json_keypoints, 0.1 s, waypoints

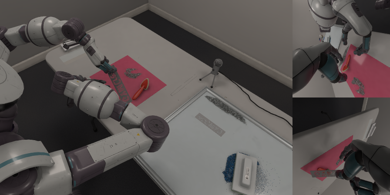R 588 136 123, 85 -36 -39, 11 84 -54, 50, tips 22 23 153, 30 93 155, 6 94 155. L 668 188 184, 57 -5 -82, 23 97 10, 56, tips 21 -20 153, 30 -96 155, 6 -96 154. Camera 251 -604 967, 41 49 -77, 75 -67 -2
{"right": {"points": [486.5, 179.2, 170.5, 584.2, 106.6, 142.1, 591.6, 165.2, 104.4], "thumb": [21.9, 22.8, 153.2], "index": [30.0, 93.1, 154.7], "middle": [5.7, 93.5, 154.7]}, "left": {"points": [599.2, 193.7, 282.0, 676.5, 224.4, 187.6, 659.1, 150.9, 180.0], "thumb": [21.1, -19.6, 153.3], "index": [29.6, -95.7, 154.6], "middle": [5.9, -96.2, 154.4]}}

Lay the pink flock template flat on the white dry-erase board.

{"right": {"points": [486.1, 188.0, 164.0, 583.7, 114.1, 138.3, 592.1, 172.1, 99.4], "thumb": [21.8, 23.1, 153.2], "index": [30.0, 93.0, 155.3]}, "left": {"points": [599.7, 190.9, 284.7, 677.2, 221.2, 190.3, 659.3, 147.4, 182.7], "thumb": [21.1, -19.8, 153.3], "index": [29.5, -95.5, 154.6], "middle": [5.9, -96.2, 154.5]}}
